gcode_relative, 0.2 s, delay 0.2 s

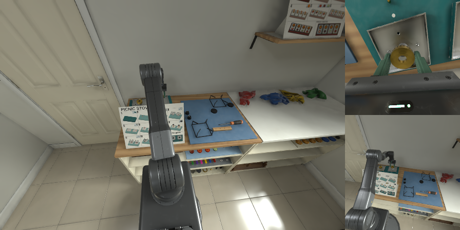R 778 4 114, 0 -1 -100, 9 100 -1, 52. Base. Head -6 46. Camera -86 -8 759, 69 -8 -72, -11 -99 0

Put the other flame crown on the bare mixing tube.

G91 G1 X0.0 Y0.0 Z0.0 A0.0 B0.0 C0.0 S41.6
